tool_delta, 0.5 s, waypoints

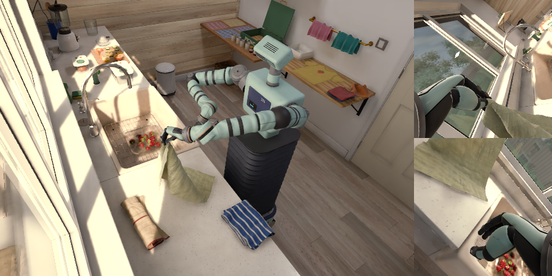R 0 1089 1194, 7 100 4, -85 8 -53, 27, tips 13 20 105, 18 59 106, 4 59 106. L -129 772 821, -49 87 8, 82 49 -29, 0, tips 12 -39 104, 19 -44 106, 4 -35 104. Base. Camera 2063, 4 67 74, 100 -6 0

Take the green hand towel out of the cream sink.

R509592490492498459501t500500500i500500500m500500500 L501659619482499486501t504473486i495522489m500507496 B500500500
